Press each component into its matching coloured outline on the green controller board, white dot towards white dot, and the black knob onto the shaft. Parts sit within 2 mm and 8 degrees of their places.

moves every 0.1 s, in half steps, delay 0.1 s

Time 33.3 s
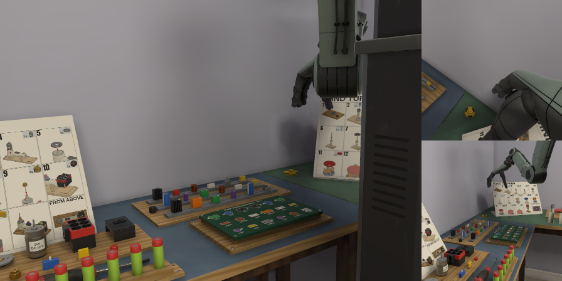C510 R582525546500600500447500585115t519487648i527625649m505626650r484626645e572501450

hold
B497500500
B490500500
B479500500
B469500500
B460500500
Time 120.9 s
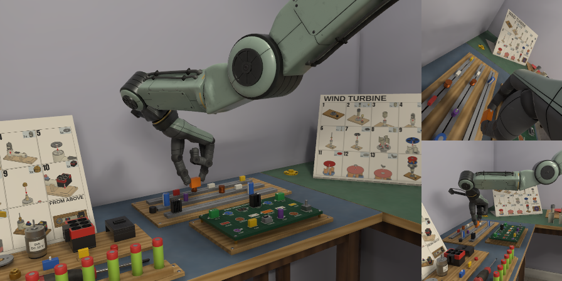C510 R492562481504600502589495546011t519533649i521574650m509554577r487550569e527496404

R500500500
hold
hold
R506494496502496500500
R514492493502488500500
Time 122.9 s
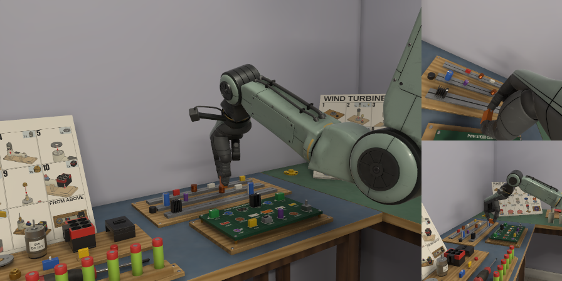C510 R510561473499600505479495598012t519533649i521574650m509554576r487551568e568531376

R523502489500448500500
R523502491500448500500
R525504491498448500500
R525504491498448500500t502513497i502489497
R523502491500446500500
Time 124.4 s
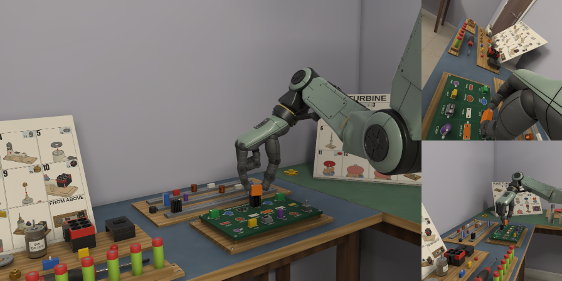C510 R529564465495600499401495484012t520534649i521574650m509554576r487551568e579527392

R523516489498456500500
R523520489498466498500
R516524493498480498500
R508524496
R502516498
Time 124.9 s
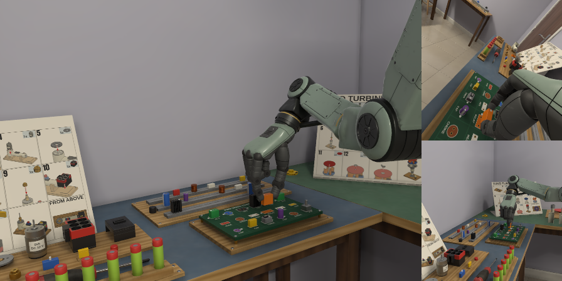C510 R535570462495600497411494454012t520534649i521574650m509554576r487551568e578523399

hold
Rt502514496
hold
R500500500502500500500
R498500500504502498500
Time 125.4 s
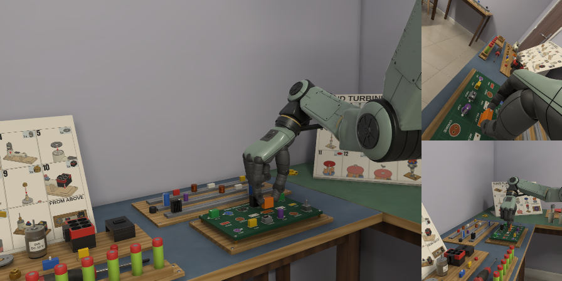C510 R535571462496600497411495454011t520534648i521575651m509554576r487551568e578524399

R496500498506502496500
R496504498504502496500
R498506498
R500506500
R500506500
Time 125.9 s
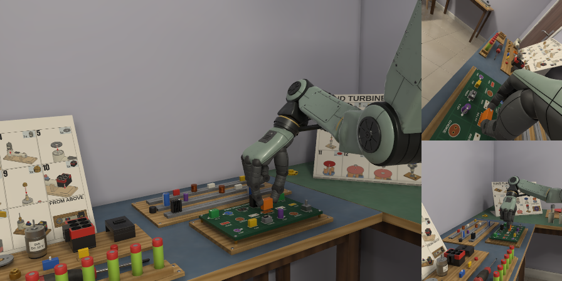C510 R534572462498600500411498455011t520534648i521575651m509554576r487551568e578525397

R500506500
R500506500
hold
hold
hold
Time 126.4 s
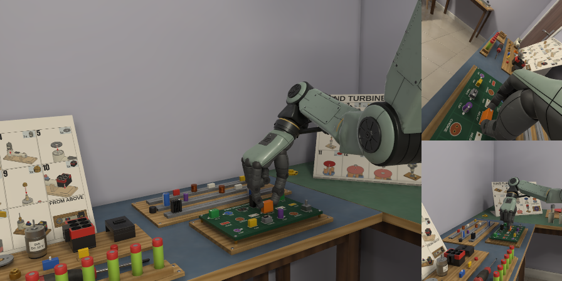C510 R535573462498600500411498455011t520534648i521575651m509554576r487551568e578525397

R500502500t502523493i503477492m500499502r500500501
R500508500t504537485i507464483
R500514500t505543481i509458479m500500501
R500520500r500500499
R500528500m500501499
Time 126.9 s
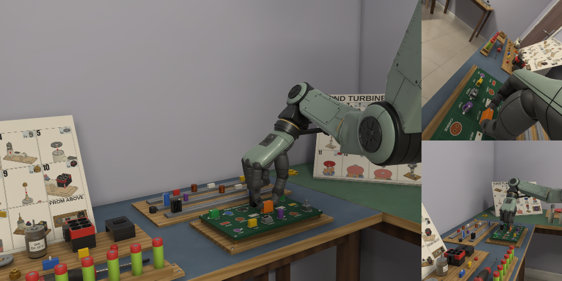C510 R535574462497600500411498455009t521535648i521574650m509554577r487551569e578525397

R500532498t504542482i509457478
R498534498
R498536500
R498532500
R498524498
R498512498
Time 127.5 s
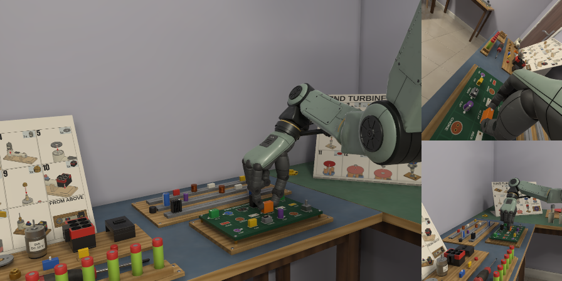C510 R535574462497600501411498455009t521536648i521574650m509554576r487551568e578524397

R498504500
R498500500
R498498500
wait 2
Rt502523493i504477492
R500500500t499500500i500499500
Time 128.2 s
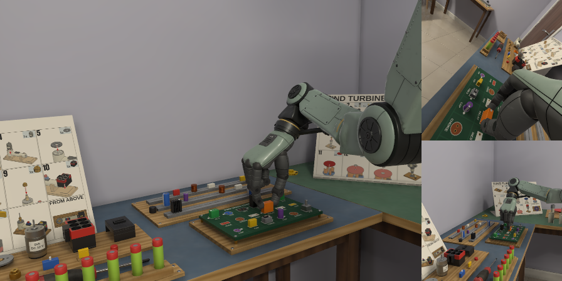C510 R535574462498600500411498455010t520535648i521574650m509554576r487551568e578525397

Rt500499500i500501500
hold
R500500502t500500499i500500499
R500498500i500500499
R500492500t500496500i499504500m500500501r500500501
R498484502t500495500i499507500m500501504r500498505
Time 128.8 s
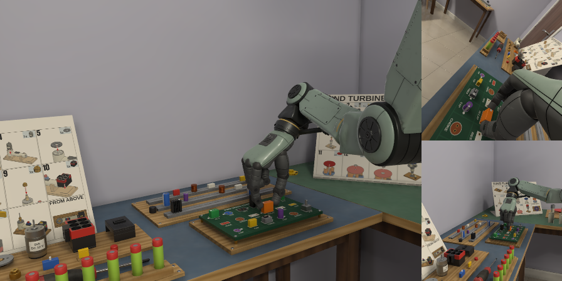C510 R535574462498600500411498455014t520532648i521577650m509554576r487551568e578525397

R491474515500506500500t499496500m499498508r500499506
R482470531500514500500t499502500i500498500m499498512r500498510
R473476546500528502500t499505500
R468484558500542502500i501495500
R466490562500550502500t500504501i500496500
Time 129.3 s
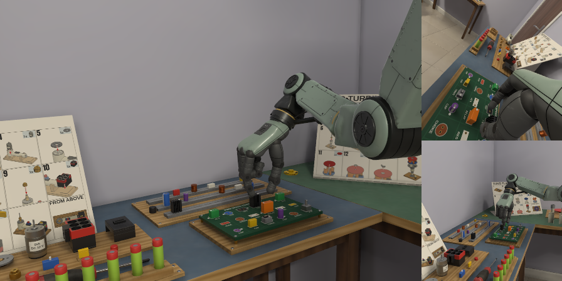C510 R531567469497600500406498466016t519530648i520580650m508552588r487549578e577522401

R464494564500554502500i500497500
R464496564500554502500t500504500
R466500562502554502500t500506498i501493498m500500499
R466502560502556502500t500502500i500499500m500500501
R466504560502556504500i500501500m500500501
